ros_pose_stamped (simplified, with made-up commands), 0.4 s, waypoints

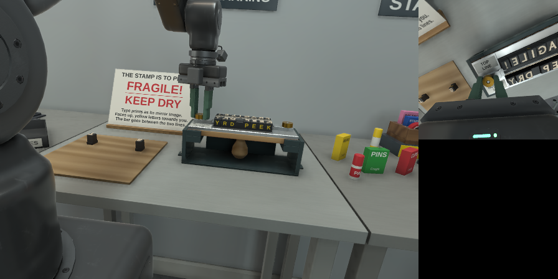R 559 -128 110, 0 0 -100, -37 -93 0, 24. Base. Camera -85 -207 251, 95 8 -31, 10 -99 6
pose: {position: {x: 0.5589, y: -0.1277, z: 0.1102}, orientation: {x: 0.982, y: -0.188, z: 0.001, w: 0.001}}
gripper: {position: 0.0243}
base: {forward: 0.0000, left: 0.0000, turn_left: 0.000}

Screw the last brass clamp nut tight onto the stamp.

pose: {position: {x: 0.5585, y: -0.1271, z: 0.1104}, orientation: {x: 0.786, y: -0.618, z: -0.004, w: 0.002}}
gripper: {position: 0.0143}
